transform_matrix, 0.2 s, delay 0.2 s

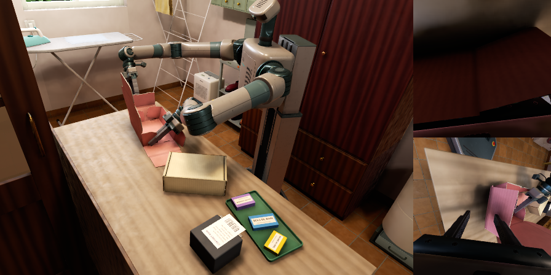R 683 -154 89, -14 56 -82, -20 79 58, 71. L 626 166 19, 78 21 -59, -26 96 0, 2. Base. Camera 636 1254 767, -21 -81 -55, -98 21 6
right matrix: -0.969 -0.201 -0.141 0.683 -0.245 0.791 0.560 -0.154 -0.001 0.577 -0.817 0.089; gripper: 0.071
left matrix: -0.574 -0.264 0.775 0.626 -0.154 0.965 0.214 0.166 -0.804 0.003 -0.594 0.019; gripper: 0.002
base: 0.000 0.000 0.000

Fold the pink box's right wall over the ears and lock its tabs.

right matrix: -0.969 -0.202 -0.139 0.661 -0.245 0.795 0.555 -0.061 -0.002 0.572 -0.820 0.084; gripper: 0.072
left matrix: -0.582 -0.256 0.772 0.626 -0.155 0.967 0.203 0.164 -0.799 -0.001 -0.602 0.009; gripper: 0.000
